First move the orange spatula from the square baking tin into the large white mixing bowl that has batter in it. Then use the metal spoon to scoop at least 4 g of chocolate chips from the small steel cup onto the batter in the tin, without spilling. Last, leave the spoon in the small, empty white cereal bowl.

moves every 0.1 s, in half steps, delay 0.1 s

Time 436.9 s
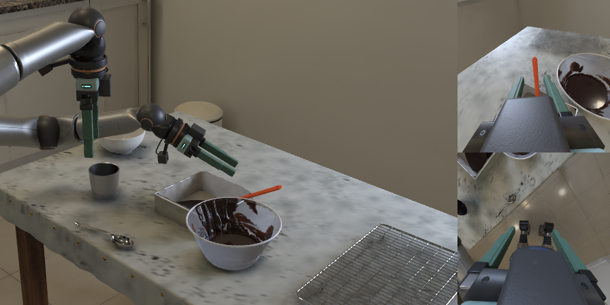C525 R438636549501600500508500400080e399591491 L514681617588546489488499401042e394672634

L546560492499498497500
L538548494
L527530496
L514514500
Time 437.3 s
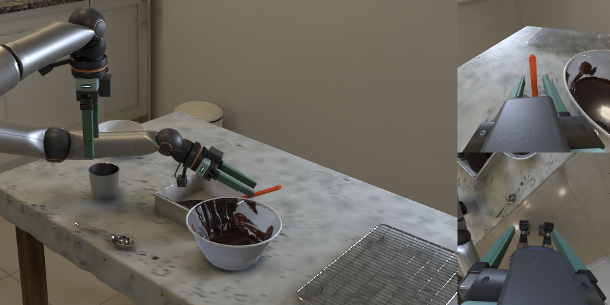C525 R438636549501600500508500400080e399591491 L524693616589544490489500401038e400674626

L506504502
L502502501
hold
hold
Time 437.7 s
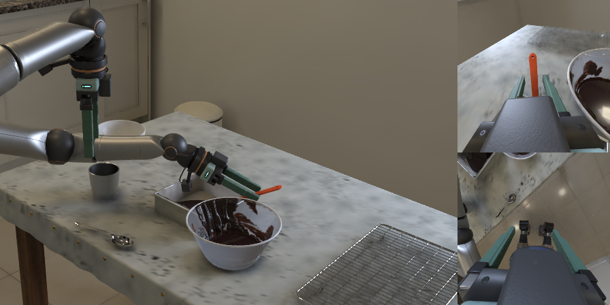C525 R437636549501600500508500400080e399591491 L525694616589544490489500401038e400674626

L501502498500500500490
L504502498500500500462
L504502498
hold
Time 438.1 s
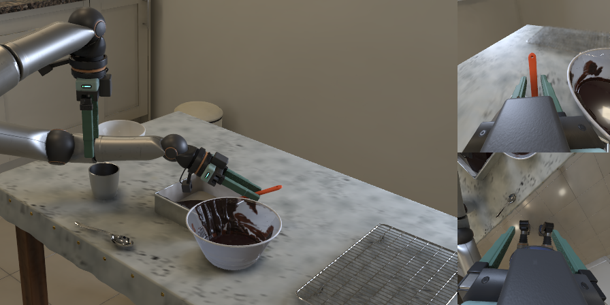C525 R437636549501600500508500400080e399591491 L526694615589544490489500401021e401674625

hold
L500498500
L501486498
L501466496499500497500
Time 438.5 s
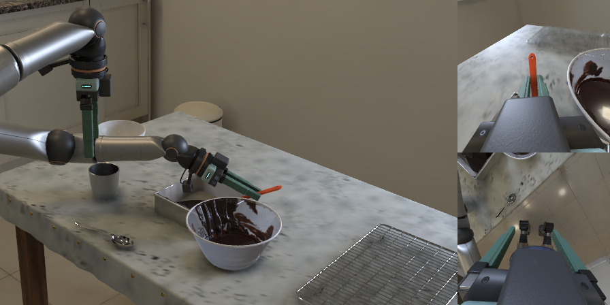C525 R438637549501600500508500400080e399591491 L526694615589544490489500401014e401673625

L501438491501500496500
L503414485500500493500e507470512
L503400481500500493500
L506400477498500492500
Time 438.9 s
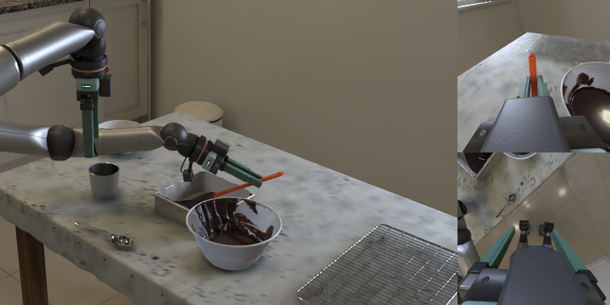C525 R438637549501600500508500400080e399591491 L526679613591540490489500401014e402668627

L513408463498500492500
L521422444499500490500
L529444428498498489500
L534464417498496489500
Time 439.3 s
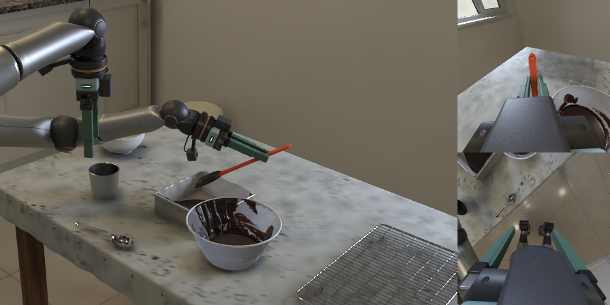C525 R437636549501600500508500400080e399591491 L530661603594534490489500401014e408663621

L538476412498496489500
L538480412499498487500
L535486413501498488500
L533496416499498490500
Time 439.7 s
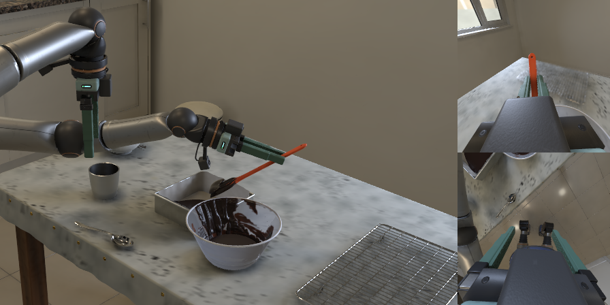C525 R437636549501600500508500400080e399591491 L538656584596525491491500400014e414660605

L525528437500498493500
L516560462
L507562483498498499500
L502542494498500499500
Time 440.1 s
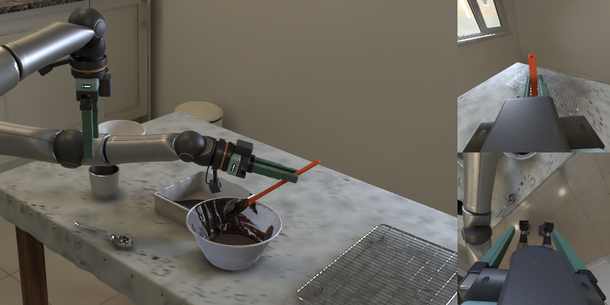C525 R438637549501600500508500400080e399591491 L543664573597521493493500400014e416663595

L498520499
hold
hold
hold
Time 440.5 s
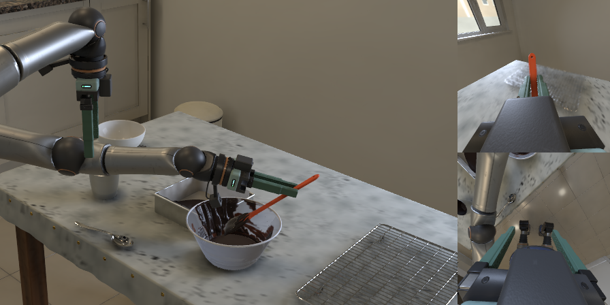C525 R438636549501600500508500400080e399591491 L543667572598520493493500400014e415664595

hold
hold
hold
hold
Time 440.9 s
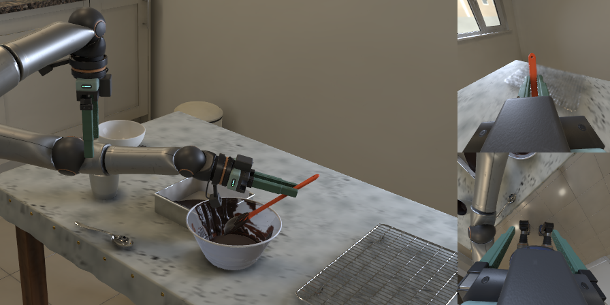C525 R437636549501600500508500400080e399591491 L542667572598521493493500400014e415664595

hold
hold
L500502500
L502512501
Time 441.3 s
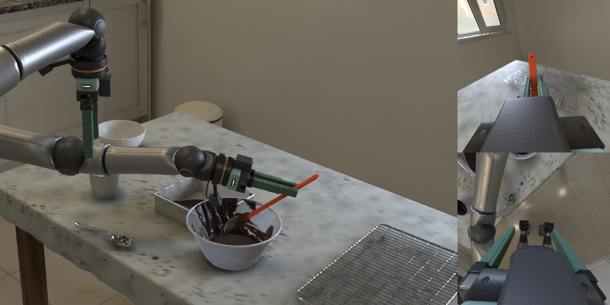C525 R437636549501600500508500400080e399591491 L542667572598521493493500400014e415664595

L500526500
L500546500
L501560503500498500500
L502554501
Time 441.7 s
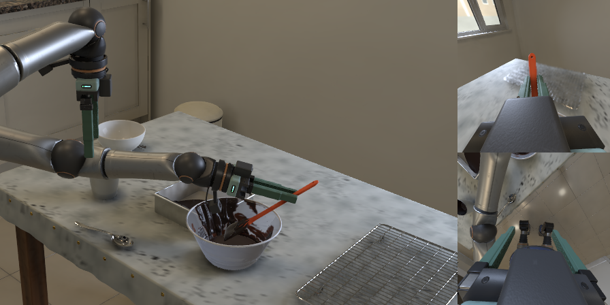C525 R437636549501600500508500400080e399591491 L543675573598521493493500400014e415668593

L498540499
L500522500
L500512500
hold
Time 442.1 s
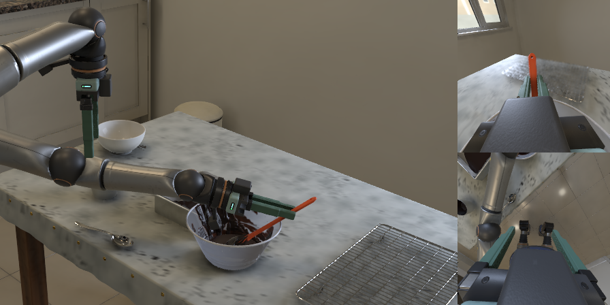C525 R437636549501600500508500400080e399591491 L543682573598520494493500400014e414670591

L500502500499500502520
hold
hold
hold
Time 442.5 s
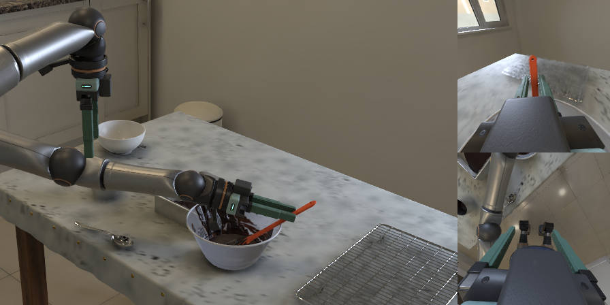C525 R437636549501600500508500400080e399591491 L543682573598521493493499400031e414669591

hold
hold
hold
hold
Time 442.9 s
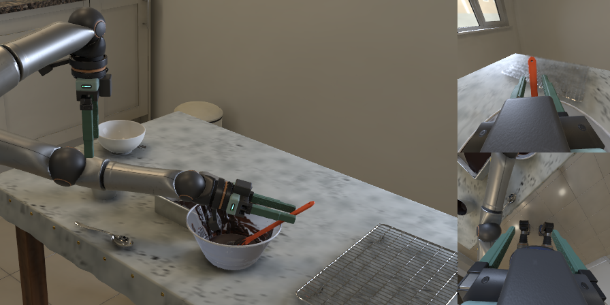C525 R437636549501600500508500400080e399591491 L543683573598521493493499400034e414669591

hold
hold
hold
hold
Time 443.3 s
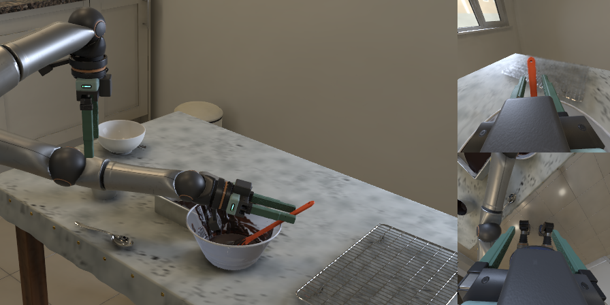C525 R437636549501600500508500400080e399591491 L543683573598521493493499400034e414669591

hold
hold
hold
L490488501
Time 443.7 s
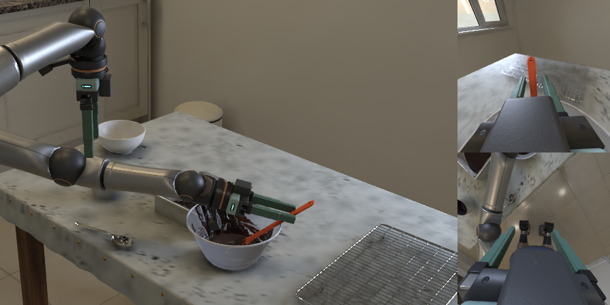C525 R437636549501600500508500400080e399591491 L543683573598521493493499400034e414669591

L478474500e489516541
L461456505e483520561
L445448506501502503500e477522569
L424458509502508511500
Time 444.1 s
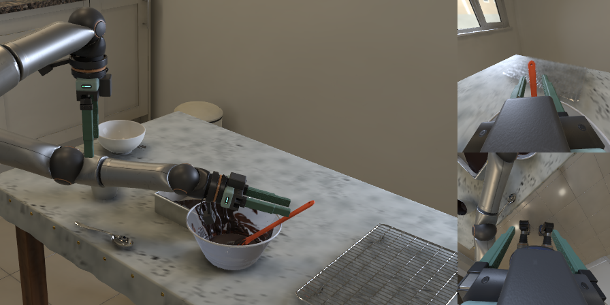C525 R438636549501600500508500400080e399591491 L537676573598521494494499400034e411674603

L406478514503512521500
L394500518503514528500
L391520518505516532500
L394528521506516533500
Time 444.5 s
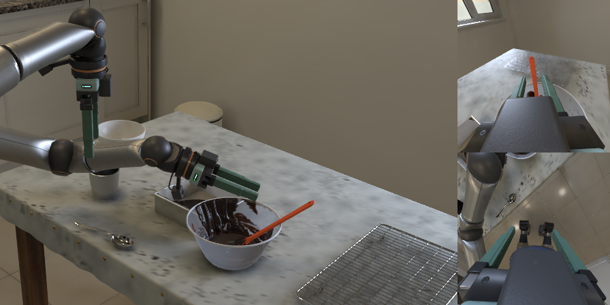C525 R437636549501600500508500400080e399591491 L516672576592537486485499401034e403675621

L393528522507518536500
L393526522508518534500
L393526522509516533500
L391528523511516534500e459478554
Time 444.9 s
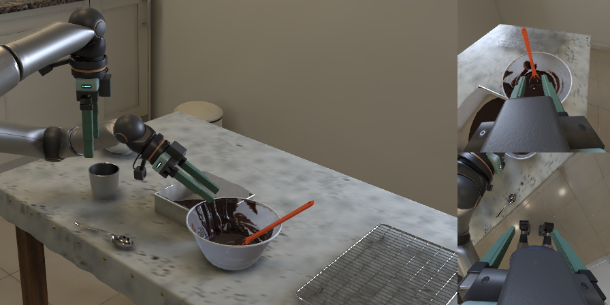C525 R437636549501600500508500400080e399591491 L493678581578559478473500404034e394673634

L393526522511516534500
L394524525511516534500
L392524524512516532500
L392524524513518531500
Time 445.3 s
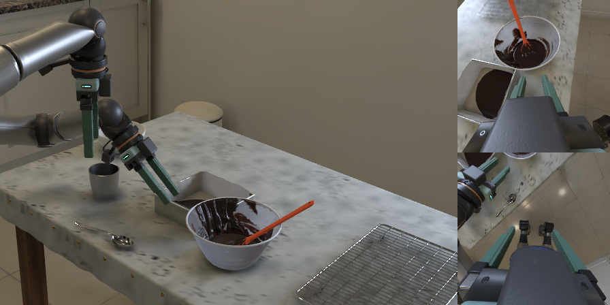C525 R437636549501600500508500400080e399591491 L469684586559577476462500407034e385669644

L391524526515518532500
L393522527515516532500
L393522527516516533500
L398532526517516528500
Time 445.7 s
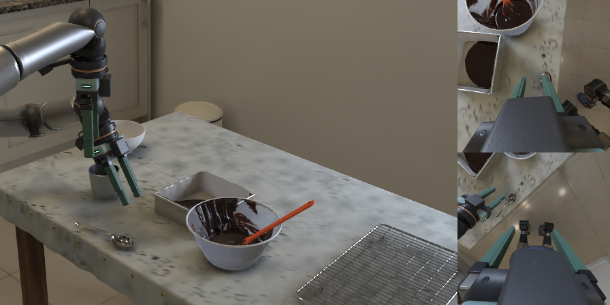C525 R438637549501600500508500400080e399591491 L446689591537591480451501413034e377665650

L411546522515514524500
L436562517509510518500
L467568509505506511500
L488556504502502504500
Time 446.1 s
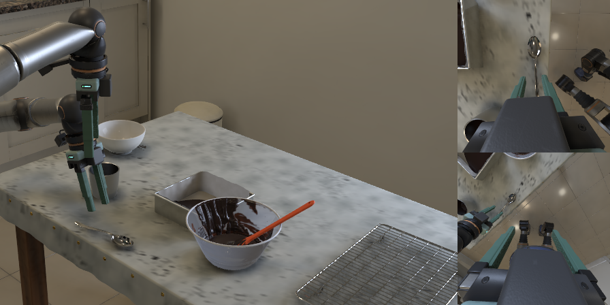C525 R437636549501600500508500400080e399591491 L429700595521597486443500418034e370665653

L497536501
L500518500
hold
hold
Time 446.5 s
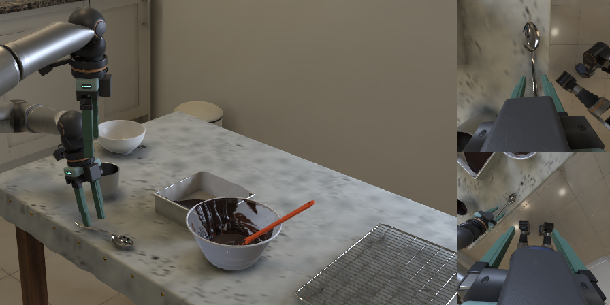C525 R437636549501600500508500400080e399591491 L428707595520597486443500418034e368666653

L500500500500500500490
L500504500
L501508498
L501510498
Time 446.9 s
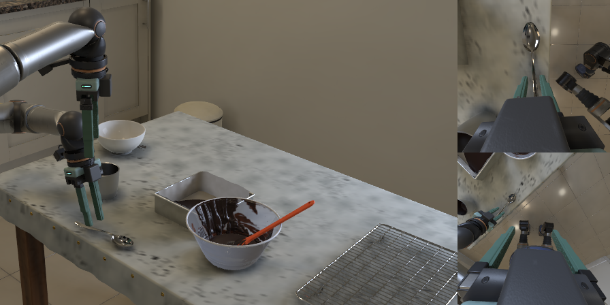C525 R437636549501600500508500400080e399591491 L428707595520597486443500418024e368667653

L502512497
L502512497
L502510497
L503510499
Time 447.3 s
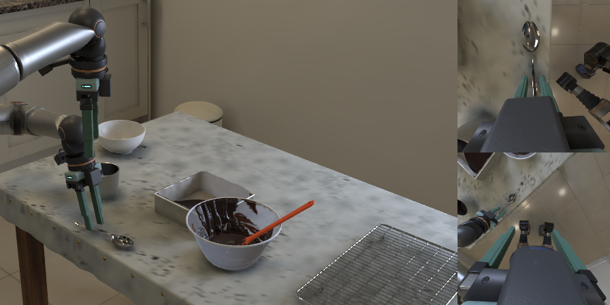C525 R437636549501600500508500400080e399591491 L429710594520597486443500418024e368668653

L503512499
L501512498
L502510497
L504510498
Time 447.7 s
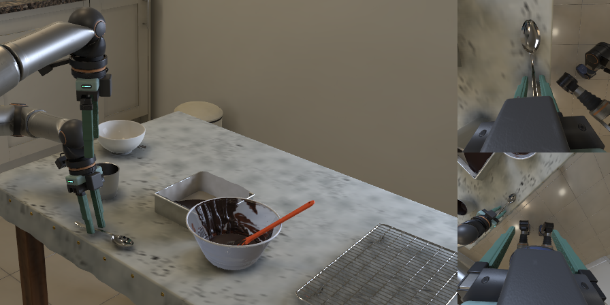C525 R437636549501600500508500400080e399591491 L429712594520597486443500418024e368669652

L503512499
L501512498
L500500500
hold
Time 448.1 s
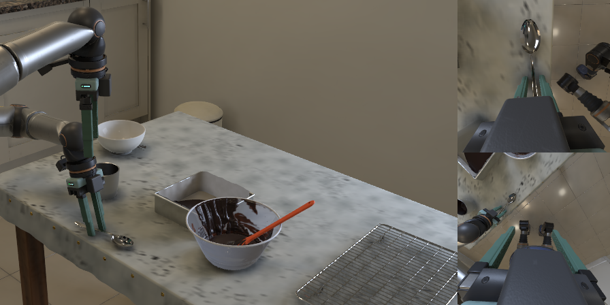C525 R437636549501600500508500400080e399591491 L429713594520597486443501418024e369669652

hold
hold
hold
hold
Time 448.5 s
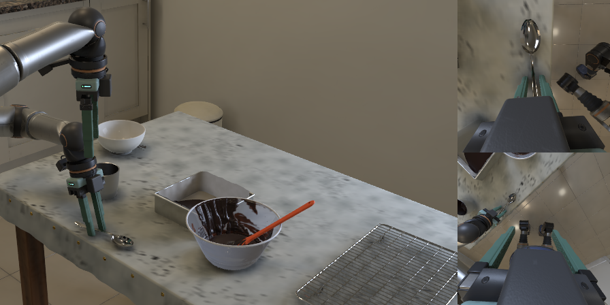C525 R437636549501600500508500400080e399591491 L430713594520597486443500418024e369669652

L500500500500500500476
hold
hold
hold
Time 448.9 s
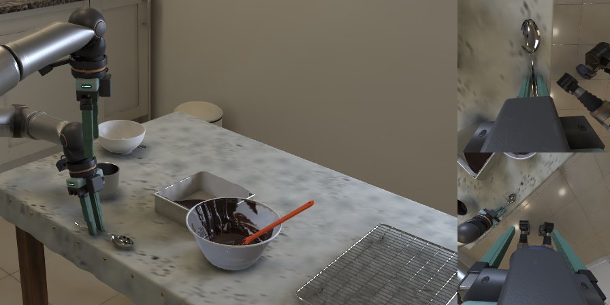C525 R437636549501600500508500400080e399591491 L429713594520597486443500418009e369669652

hold
hold
L500494500
L500480500
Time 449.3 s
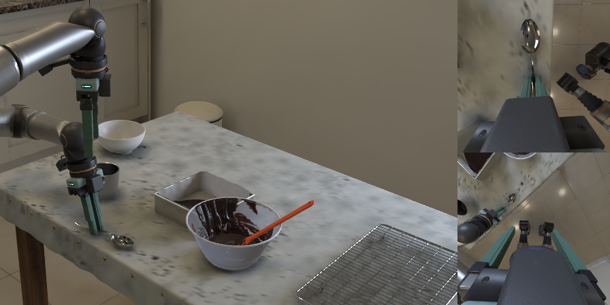C525 R437636549501600500508500400080e399591491 L429713594520597486443500418008e369669652

L497456501501498503500
L493428500502492504500
L487418501504484508500
L479428503507476512500e537470491
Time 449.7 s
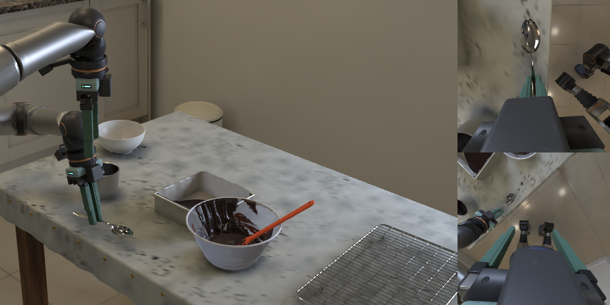C525 R437636549501600500508500400080e399591491 L428701594519598488447500415008e374666651

L474444502509470516500e536464493
L474456499509468516500e534460492
L477466499508468517500e529464493
L479472498505468518500e524466492
